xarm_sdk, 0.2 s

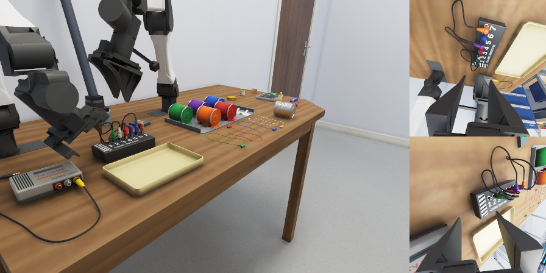R 280 -175 62, 1 58 -82, 1 82 58, 73. L 268 -58 155, -2 -42 -91, 100 -3 -1, 50. Camera 878 -446 314, -59 72 -36, 77 64 3
right.set_servo_cartesian([280.3, -175.3, 61.6, 144.8, 0.3, 179.0])
right.set_gripper_position(826)
left.set_servo_cartesian([268.2, -58.1, 155.3, -179.6, 24.9, 88.7])
left.set_gripper_position(567)

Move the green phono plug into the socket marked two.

right.set_servo_cartesian([281.3, -196.0, 94.6, 145.1, 0.4, 178.8])
right.set_gripper_position(850)
left.set_servo_cartesian([269.8, -35.5, 178.5, -179.6, 24.8, 88.4])
left.set_gripper_position(850)
